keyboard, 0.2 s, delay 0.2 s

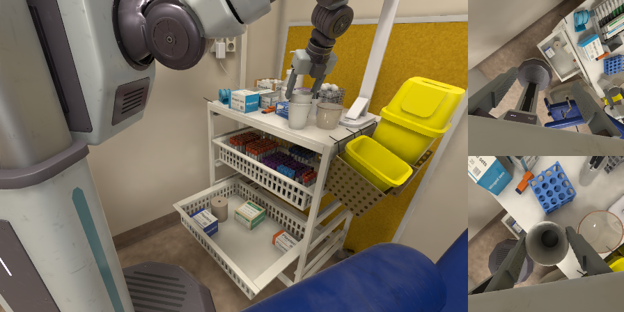R 212 160 727, -8 90 42, 98 0 18, 72. L -177 -81 878, 0 100 0, 99 0 -15, 104. Camera 1064, 1 46 89, 100 -2 0

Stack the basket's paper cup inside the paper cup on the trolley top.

R> s1 z10
